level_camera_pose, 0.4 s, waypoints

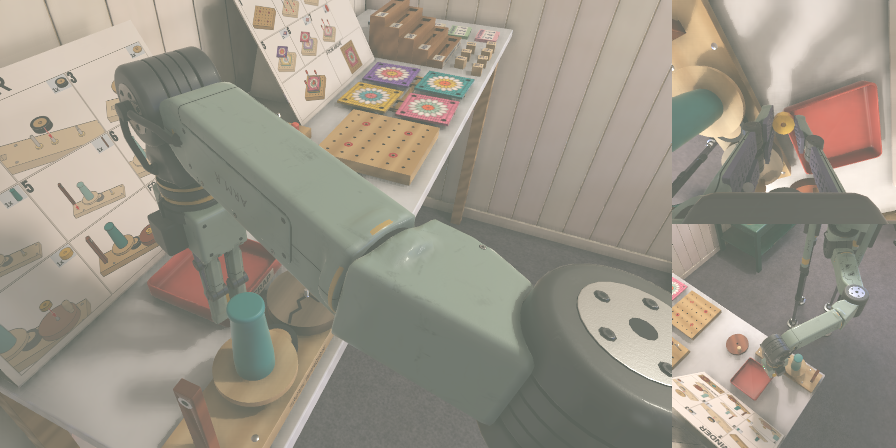R -132 418 371, 2 100 0, -69 1 73, 25. Camera 485, 1 64 77, 100 -1 0
R467605343502600500431501573025

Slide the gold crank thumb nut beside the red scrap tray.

R453612334500600500431500572016
